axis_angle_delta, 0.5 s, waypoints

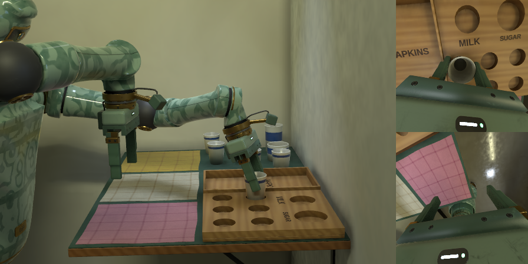R 457 -106 167, 0 0 -100, 0 -100 0, 110. L 722 120 61, 35 -6 -94, -21 -98 -1, 53. Base. Camera 773 -1188 467, -14 97 -21, 99 14 -4

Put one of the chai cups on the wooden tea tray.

right position: -0.1 0.0 0.0; rotation: 0.28 -0.93 0.23 0.1
left position: 0.0 0.0 -0.6; rotation: -0.86 0.51 0.00 0.4; gripper: 5.1
base: 0.0 0.0 0.0
